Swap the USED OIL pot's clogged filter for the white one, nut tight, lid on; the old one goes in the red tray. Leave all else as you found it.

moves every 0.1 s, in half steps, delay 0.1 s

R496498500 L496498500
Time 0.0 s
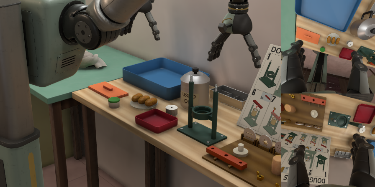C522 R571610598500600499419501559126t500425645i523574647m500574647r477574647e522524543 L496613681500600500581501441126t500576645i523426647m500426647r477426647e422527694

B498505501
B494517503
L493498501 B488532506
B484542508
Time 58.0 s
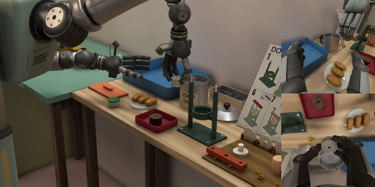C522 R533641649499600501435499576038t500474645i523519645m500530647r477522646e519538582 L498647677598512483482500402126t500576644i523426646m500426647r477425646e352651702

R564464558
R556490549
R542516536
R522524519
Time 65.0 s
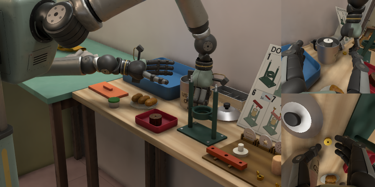C522 R550669634497600493449492414037t500472645i523526646m500527647r477526647e521543593 L522648667598512482482500402126t500576644i523426646m500426647r477425646e375651694

R502526496t500505500i500496500m500495500r500495500
R499522497t500509500i500492500m500492500r500492500
R498512499t500511500i500489500m500490500r500490500
R497502501t500505500i500490500m500493500r500495500
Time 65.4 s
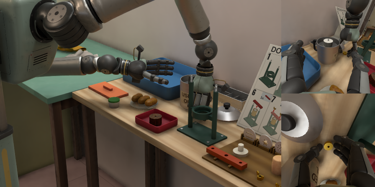C522 R551674634497600493449493414023t500479645i523520646m500520647r477519647e523546594 L522648667598512482482500402126t500576644i523426646m500426647r477425646e375651694

Rt500505500i500496500m500498500r500495500
Rt500499500i500496501m500500499r500496500
Rt500506498i500500499m500496499r500498499
Rt500510497i500497499m500493498r500497499
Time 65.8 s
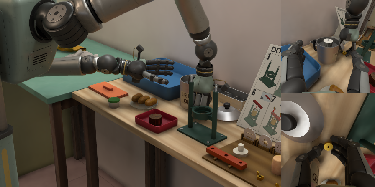C522 R551674634497600494449493414021t500481645i523514646m500519647r477514646e523546594 L522648667598512482482500402126t500576644i523426646m500426647r477425646e375651694

R496498498t500514495i500496498m500491498r500496498 L498498499t500497500i500503500m500502500r500503500
R496486498t500512495m500491497 L506500497t500496501m500503501r500503501
R496470498t500511496i500497499m500488497r500496499 L516504495t500495502i500503501r500503501
R496446500t500509497m500486496 L534512491t500499500i500501500m500501500r500502500
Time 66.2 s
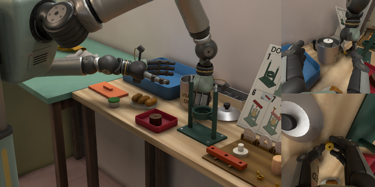C522 R551671634497600493449493414019t500485644i523511645m500522648r477510645e522544594 L524649666598512482482500402126t500572645i523429647m500428647r477428647e377650693

R497426501500498500500 L549518490t500499500m500499500r500501500
R496414507502486501500t500508498m500485495e482462479 L554516489t500495502i500503501m500502501r500502501
R496412516502468501500e485470478 L553514490500498500500t500500499i500501500m500500499r500501500
R492420527502444501500e488478489 L548512492t500501500m500499500r500501500
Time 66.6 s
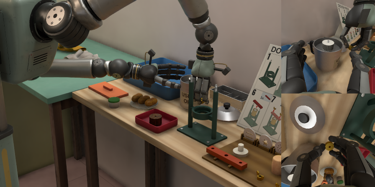C522 R551654636497600494459494409019t500485644i523510645m500521648r477509645e518536588 L535653664598512482482500402123t500570646i523431647m500429648r477430647e388647688

R491434538503426499500e491486500 L541508493t500497500i500502500m500501500r500502500
R489448542503416499500e496494507 L530504496t500500499i500500499m500500499r500500499
R489460542503412499500e496494516 L521502495t500496499i500503499m500505499r500503499
R489470542503410499500e497498521 L510500499t500495499i500506499m500507499r500506499
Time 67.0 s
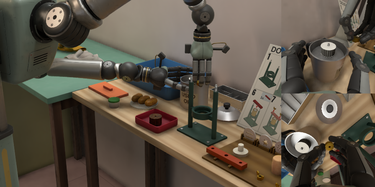C522 R549643644500600495518495402019t500485645i523510645m500521648r477509645e516533588 L543655663598512483483500401120t500569645i523433647m500430647r477432647e395644684

R489476542501412498500e503506520 Lt500491500i500509500m500509500r500509500
R490478543502414496500e506510519 Lt500491500i500506500m500510500r500505500
R490480543502414496500e501504523 Lt500493500i500506500m500505500r500505500
R489482542499412497500e499504527 Lt500502500m500505500r500505500
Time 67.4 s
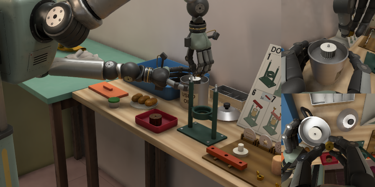C522 R547638654504600497574495433019t500485645i523510645m500521648r477509645e516534592 L544655662598512483483500401103t500560645i523441646m500440646r477440646e396644684

R489484542499414497500i500499500m500484495r500499500e494496531 Lt500503501i500502501m500502501r500502501
R489502537499420497500e492494536 Lt500497502i500503501m500504501r500503501
R490516531498430495500e493498537 Lt500490502i500505501m500506501r500505501
R494524519499458497500 Lt500486501i500508500m500508500r500508500
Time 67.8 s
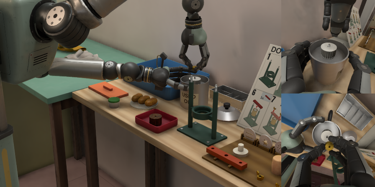C522 R546639662507600499599493486019t500484645i523509645m500521648r477508645e515533599 L543655662598512483483500401102t500562646i523445647m500442647r477443647e396644684

R496524507500482500500 L498498499m500509500
R498514499 Li500505500m500510500r500509500
R496504498 Lm500511501r500510501
Lm500510501
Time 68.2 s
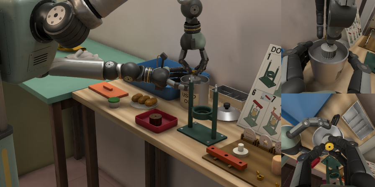C522 R546642663507600499600493494019t500484645i523509645m500521648r477508645e515534600 L544655662598512483483500401101t500560646i523452647m500442646r477443646e396644684

Lt500490501m500509501r500508501
Lt500492501i500499500m500507501r500506501
Lt500495501i500497500m500506501r500505501
Lt500497501i500496500m500504501r500504501
Lt500498500i500496500r500503500
Lt500497500r500504500
Lt500493501i500501500m500506501r500505501
Lt500489501i500503500m500507501r500506501
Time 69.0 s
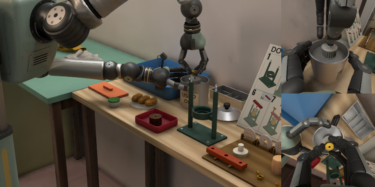C522 R546642663507600500600493494019t500484645i523509645m500521648r477508645e515534600 L544655662598512483483500401102t500562645i523448647m500443647r477444647e396644684

Lt500488502
Lt500486501i500505500m500509500r500508500
Lt500488501i500503500
R499502497
R499506497 Lt500493501i500499500m500507501r500507501
R499510497 Lt500495501i500498500m500506501r500506501
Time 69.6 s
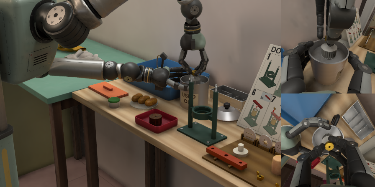C522 R546643663507600499600493494019t500484645i523509645m500521648r477508645e516535600 L544655662598512483483500401101t500561645i523453647m500442646r477444646e396644684

R496508498 Lt500496501i500497500r500505501
R496508498 Lm500505501
R496508500 Lt500496500i500497499r500504500
R496496498 Lt500496500r500503500
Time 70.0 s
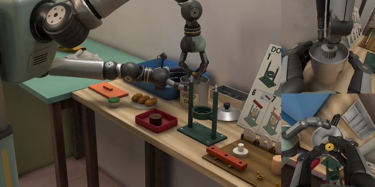C522 R546645663507600500600493494019t500485645i523509645m500521648r477508645e516535601 L543655662598512483483500401102t500562645i523450647m500443646r477444647e396644684

Lm500504500
hold
Lt500496501
hold
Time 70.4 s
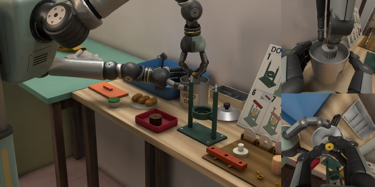C522 R546645663507600500600493494019t500484645i523509645m500521648r477508645e516535601 L544655662598512483483500401102t500563644i523448646m500443646r477444646e396644684

hold
R497496501
hold
R497498501
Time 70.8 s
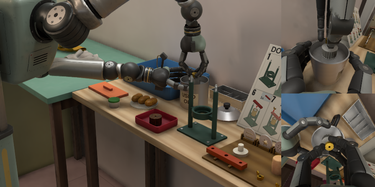C522 R546644663507600500600493494019t500484645i523509645m500521648r477508645e516535601 L544655662598512483483500401102t500563644i523448646m500443646r477444646e396644684

R496504500 Lt500496500
R496506500
R498506499 Lr500502500
R498506499 Lt500497501
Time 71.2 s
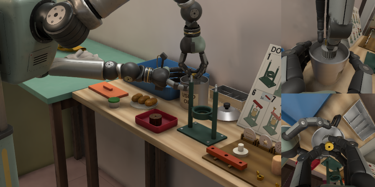C522 R546646663507600500600493494019t500484645i523509645m500520647r477508645e516536601 L544655662598512483483500401102t500563644i523448646m500443646r477444646e396644684

R496496498
R496496498 Lm500503500
hold
hold
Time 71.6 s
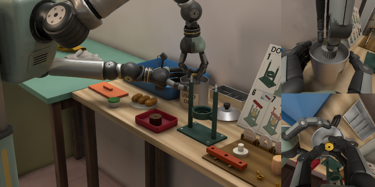C522 R546646663507600500600493494019t500484645i523509645m500520647r477508645e516535601 L544655662598512483483500401102t500563644i523448646m500443646r477444646e396644684

hold
R498498499
R498498499500506500500t500511496i500499500m500484495r500499500
R501500498500532500500t500512495i500498499m500483494r500499499
R504500497500562500500t500513495r500498499
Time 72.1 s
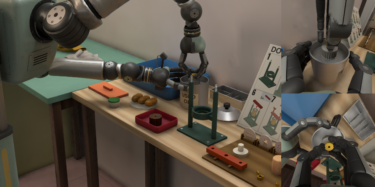C522 R546646663507600499599493489019t500484645i523509645m500520647r477507645e516536601 L544655662598512483483500401102t500563644i523448646m500443646r477444646e396644684

R503500499498590499500i500498499
R503500499498610499500
R502500501500618500500i500499500e515534510
R501500498500618500500
